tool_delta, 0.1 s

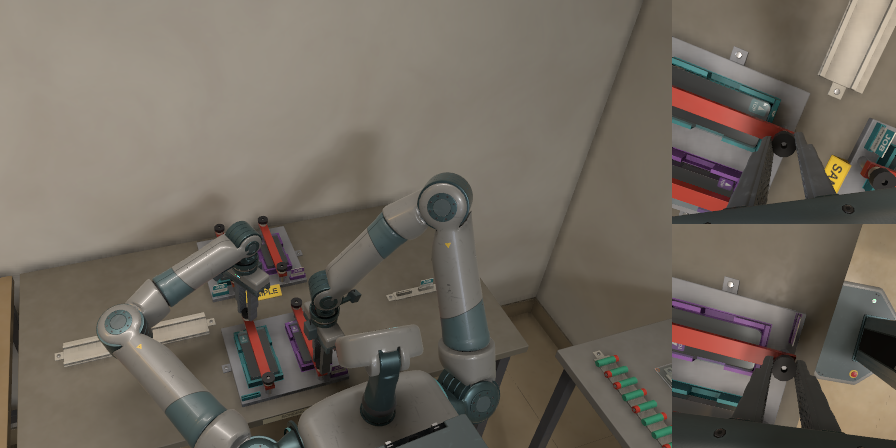R 27 1304 994, 0 100 0, 44 0 -90, 29. L -172 1303 1153, 0 100 1, -76 -1 65, 29. Base. Camera 1379, 3 65 76, 100 -5 0

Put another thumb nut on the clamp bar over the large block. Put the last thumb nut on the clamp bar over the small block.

R500500501500500494511 L500499501501500494511 B500500500
